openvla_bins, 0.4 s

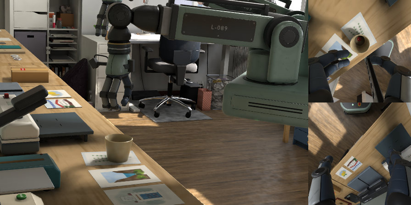R -143 -243 1720, -6 97 24, -38 20 -91, 126, tips 0 -75 146, 12 74 147, -12 74 147. L -93 15 1357, -2 97 24, 38 -22 90, 44, tips 0 31 130, 12 -30 130, -12 -29 131. Camera 486, 6 -97 -24

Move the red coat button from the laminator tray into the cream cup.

128 128 128 128 128 128 255 128 128 128 128 128 128 128 128 128 129 116 125 129 128 127 88 128 128 127 128 128 128 128 128 128
